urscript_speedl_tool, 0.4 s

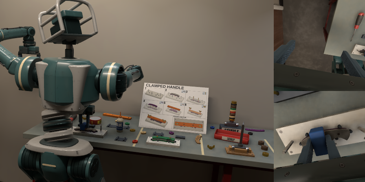R -278 537 1499, 0 100 1, 98 0 -18, 29. L -659 232 1696, 0 100 0, 98 0 -21, 110. Base. Camera 1388, 1 21 98, 100 -5 0

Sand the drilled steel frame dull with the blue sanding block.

speedl(in_tool([-0.003, -0.070, 0.000, 0.02, 0.00, 0.00]), a=5) # right
rq_move(196) # right
speedl(in_tool([0.000, 0.000, 0.000, 0.00, 0.00, 0.00]), a=5) # left
rq_move(0) # left
set_base([0.000, 0.000, 0.000])
